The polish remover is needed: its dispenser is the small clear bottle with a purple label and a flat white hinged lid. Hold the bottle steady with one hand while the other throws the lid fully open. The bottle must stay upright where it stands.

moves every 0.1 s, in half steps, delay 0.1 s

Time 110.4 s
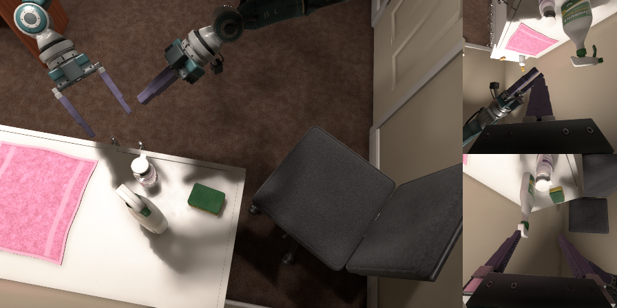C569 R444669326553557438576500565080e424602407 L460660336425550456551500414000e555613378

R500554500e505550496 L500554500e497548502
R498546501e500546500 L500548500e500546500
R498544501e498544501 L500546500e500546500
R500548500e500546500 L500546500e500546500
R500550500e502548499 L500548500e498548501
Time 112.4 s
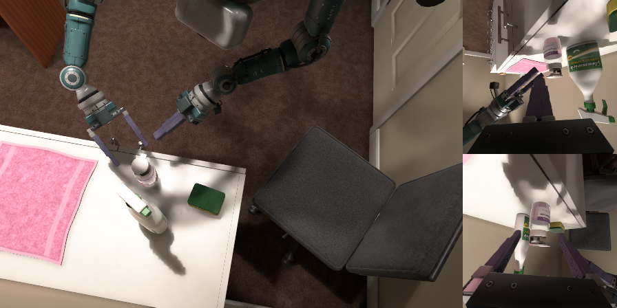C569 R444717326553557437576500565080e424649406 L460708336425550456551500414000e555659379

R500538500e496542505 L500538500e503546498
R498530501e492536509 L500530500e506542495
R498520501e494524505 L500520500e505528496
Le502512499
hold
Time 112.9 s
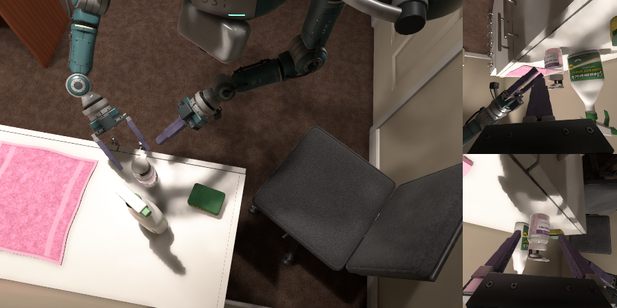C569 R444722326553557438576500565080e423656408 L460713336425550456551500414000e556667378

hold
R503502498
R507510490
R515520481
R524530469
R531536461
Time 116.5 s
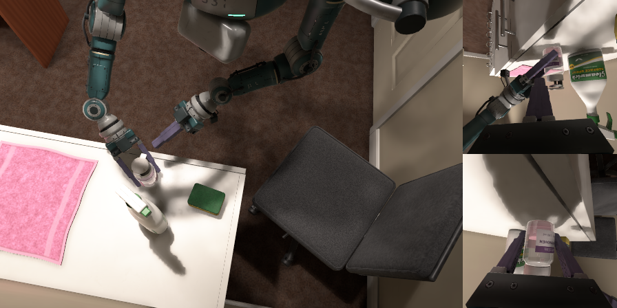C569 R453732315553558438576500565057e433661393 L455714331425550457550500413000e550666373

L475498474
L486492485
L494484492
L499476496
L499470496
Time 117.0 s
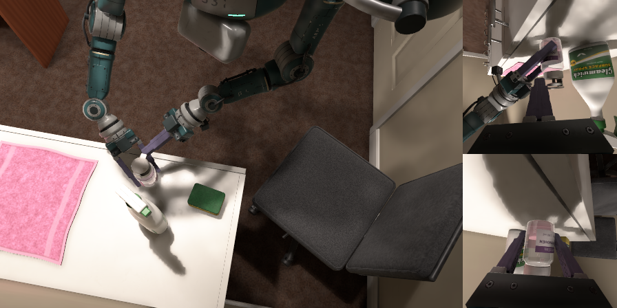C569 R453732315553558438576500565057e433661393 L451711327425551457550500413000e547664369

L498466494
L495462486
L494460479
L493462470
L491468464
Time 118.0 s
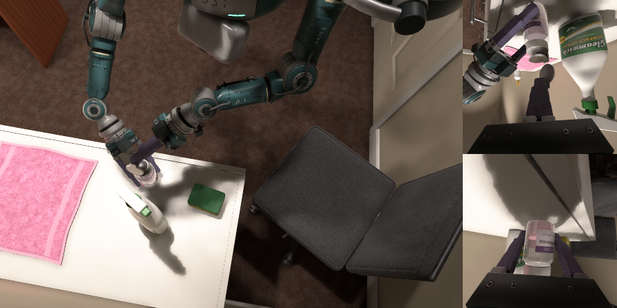C569 R453732315553558438576500565057e433661393 L448698313425551457550500413000e544658356

L495504476
L497504482
L497504490
L498502494
L499502496
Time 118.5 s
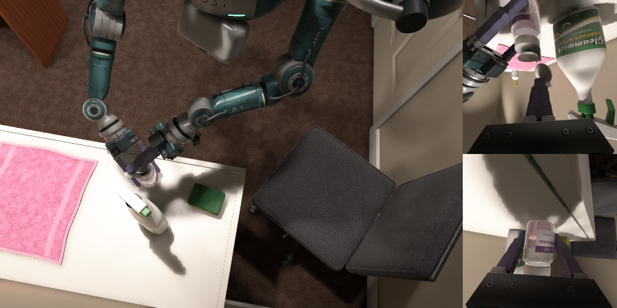C569 R453732315553558438576500565057e433661392 L447699309425551457550500413000e542656354

hold
hold
hold
R501500502498500501523 L506498508
L512494516
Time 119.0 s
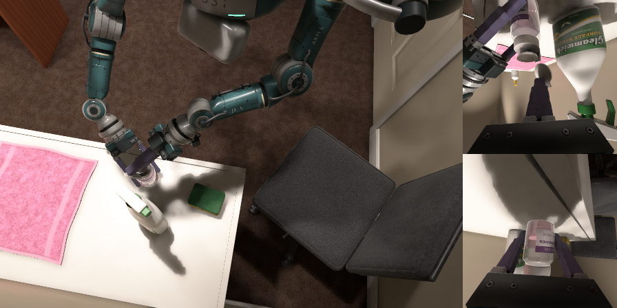C569 R453732315553558438576499565057e433661392 L447699309425550457550500413000e542656354

L523486530
R500500500 L530480540
L538476547
L538476547498500501540
R495496504 L535476543498500501540
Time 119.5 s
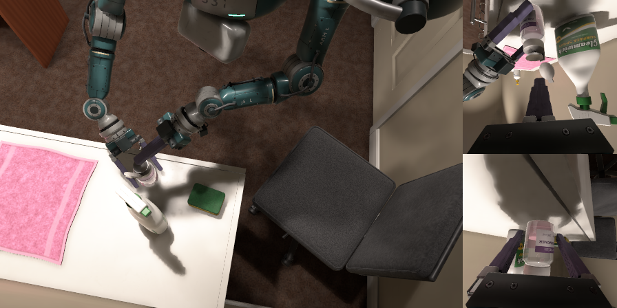C569 R453732315553558438576500565080e433661393 L453695317425551457550500413000e553661359

R490490510 L531480541500500500540
R478478524 L527482535500500500540
R467466535 L522486529500500500540e526504511
R455452549 L516490521500500500540e519502505
R451442558 L511494514500500500540e514502505
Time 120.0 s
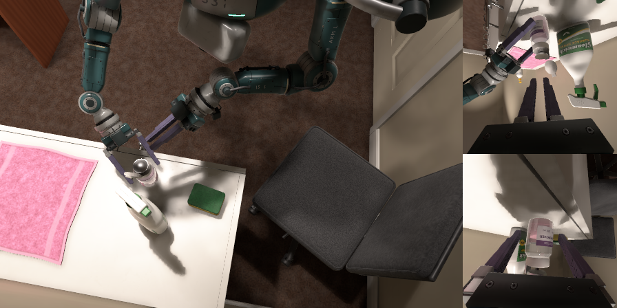C569 R447726322552558438577500564080e427658403 L461691326425550457550500413027e560663363

R452436559 L506496511500500500540e506502505
R457436553 L503496508500500500540
R467448540499498498500 L502498503500500500535
R479462529
R489480516
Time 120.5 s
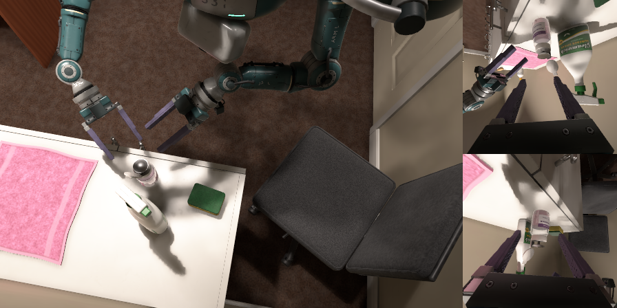C569 R438714332553558438576500565080e417649416 L462690328425550457550500413068e561663363

hold
hold
R499500498
hold
hold
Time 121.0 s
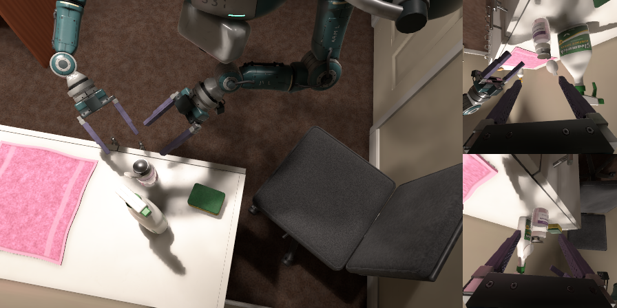C569 R437712334553558438576500565080e417648417 L462690328425550457550500413080e561663363

hold
hold
hold
hold
hold
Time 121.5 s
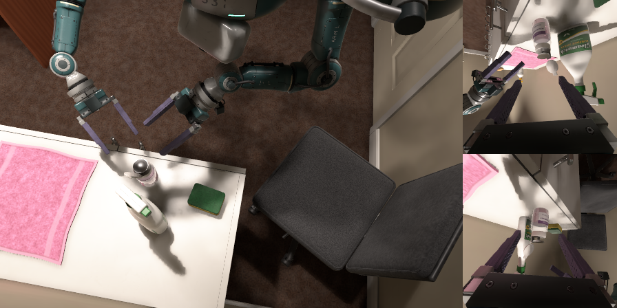C569 R437712334553558438576500565080e417648417 L462690328425550457550500413080e561663363

done
